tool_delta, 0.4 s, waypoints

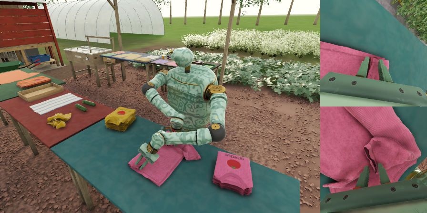R 86 751 874, -3 99 17, -30 -17 94, 26. L -133 748 679, -59 80 -14, -72 -44 53, 27. Base. Camera 786, -1 48 88, 100 2 0

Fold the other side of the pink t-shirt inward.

R503476490515490498500 L510482480501500500509 B500500500
